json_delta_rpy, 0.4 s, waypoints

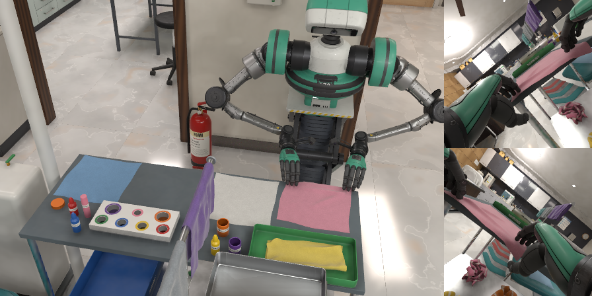R 399 -77 -7, 62 11 -78, 76 14 63, 49, tips 15 13 124, 22 78 125, 4 77 124, -13 81 122, -27 82 110. L 383 123 -8, 62 -11 -78, -77 14 -63, 53, tips 15 -13 125, 21 -81 126, 4 -81 126, -13 -80 122, -27 -83 109. Base. Camera 1743 -103 1115, -79 -15 -59, -19 98 1

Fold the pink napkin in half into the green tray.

{"right": {"position": {"x": 4.8, "y": -1.4, "z": -5.4}, "rotation": {"roll": -0.1, "pitch": 0.9, "yaw": -0.1}, "grip": 0.52, "thumb": {"thumb_x": 0.1, "thumb_y": 0.1, "thumb_z": 0.0}, "index": {"index_x": -0.6, "index_y": 2.2, "index_z": 0.0}, "middle": {"middle_x": -1.0, "middle_y": 1.1, "middle_z": 1.4}, "ring": {"ring_x": 0.0, "ring_y": 0.2, "ring_z": 0.0}, "little": {"little_x": 0.0, "little_y": 0.2, "little_z": 0.0}}, "left": {"position": {"x": -4.7, "y": -0.2, "z": -2.4}, "rotation": {"roll": 0.1, "pitch": 0.6, "yaw": 0.0}, "grip": 0.50, "thumb": {"thumb_x": 0.1, "thumb_y": -0.1, "thumb_z": 0.0}, "index": {"index_x": 0.8, "index_y": 4.3, "index_z": -0.6}, "middle": {"middle_x": 0.2, "middle_y": 5.7, "middle_z": -0.9}, "little": {"little_x": 0.3, "little_y": 0.6, "little_z": 0.0}}, "base": {"forward": 0.2, "left": 0.0, "turn_left": 0.0}}
